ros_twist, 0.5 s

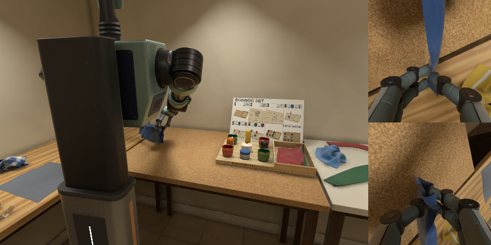R 542 30 127, -43 33 -84, -68 49 55, 0, tips 0 -5 146, 12 7 148, -12 9 148. L 647 180 127, -8 5 -100, -82 57 10, 0, tips 0 8 147, 12 -7 148, -12 -7 148. Base. Camera -596 -389 510, 93 23 -28, 23 -97 -2

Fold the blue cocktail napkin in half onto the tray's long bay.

right_twist: {linear: {x: 0.000, y: -0.001, z: 0.089}, angular: {x: 0.00, y: 0.01, z: 0.00}}
right_gripper: {position: 0.000}
right_thumb: {thumb_x: 0.000, thumb_y: 0.000, thumb_z: 0.000}
right_index: {index_x: 0.000, index_y: 0.000, index_z: 0.000}
right_middle: {middle_x: 0.000, middle_y: 0.000, middle_z: 0.000}
left_twist: {linear: {x: 0.001, y: -0.001, z: 0.090}, angular: {x: 0.00, y: 0.01, z: 0.00}}
left_gripper: {position: 0.000}
left_thumb: {thumb_x: 0.000, thumb_y: 0.000, thumb_z: 0.000}
left_index: {index_x: 0.000, index_y: 0.000, index_z: 0.000}
left_middle: {middle_x: 0.000, middle_y: 0.000, middle_z: 0.000}
cmd_vel: {linear: {x: 0.000, y: 0.000}, angular: {z: 0.000}}
